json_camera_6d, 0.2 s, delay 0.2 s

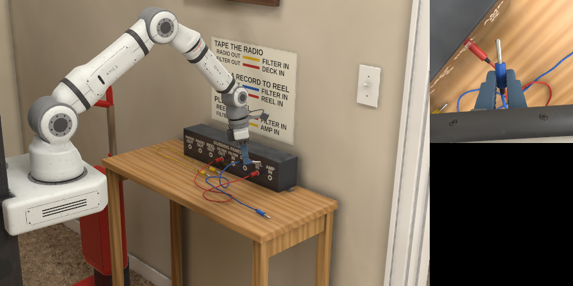R 104 57 2145, 18 93 33, 0 33 -94, 12. Camera 879, 0 -94 -33
{"arm": {"position": [0.104, 0.057, 2.145], "rotation": [0.984, -0.166, -0.055, 0.003, 0.333, -0.943], "gripper": 0.012}}

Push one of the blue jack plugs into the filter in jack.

{"arm": {"position": [0.067, 0.044, 2.184], "rotation": [0.935, -0.265, 0.237, 0.317, 0.319, -0.893], "gripper": 0.000}}
